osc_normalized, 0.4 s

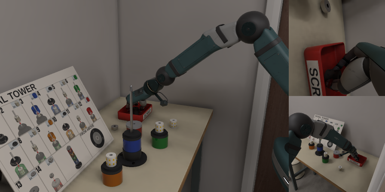R 651 -301 24, 10 -54 -84, 98 18 0, 11, tips 15 29 125, 16 64 125, 6 45 63. Camera 483 840 506, 11 -93 -34, -99 -11 0

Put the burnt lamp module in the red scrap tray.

[0.000, 0.000, 0.000, 0.000, 0.000, 0.000, 0.66, -0.008, -0.119, 0.024, -0.012, 0.126, 0.031, 0.000, 0.000, 0.000]
